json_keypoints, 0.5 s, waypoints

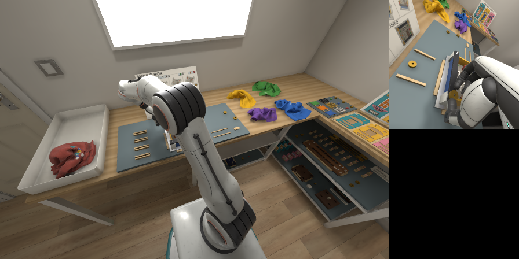R 613 90 82, -1 0 -100, -24 -97 1, 15, tips 24 41 155, 24 93 156, 9 62 105, -14 57 93, -30 56 81. Base. Camera 17 131 669, 64 -23 -74, -34 -94 0
{"arm": {"points": [613.8, 90.1, 201.7, 617.1, 106.8, 81.7, 608.8, 72.5, 81.8], "thumb": [23.9, 40.6, 155.0], "index": [24.3, 92.6, 156.5], "middle": [9.1, 61.6, 104.7], "ring": [-14.0, 57.2, 92.8], "little": [-30.3, 55.9, 80.8]}, "base": [0.0, 0.0, 0.000]}

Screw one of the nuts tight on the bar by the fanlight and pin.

{"arm": {"points": [614.5, 88.1, 202.0, 601.8, 99.9, 82.0, 626.8, 75.0, 82.1], "thumb": [23.8, 40.7, 155.0], "index": [24.2, 92.3, 156.4], "middle": [9.1, 61.5, 104.7], "ring": [-14.0, 57.2, 93.5], "little": [-29.5, 55.7, 85.1]}, "base": [0.2, 0.1, 0.000]}
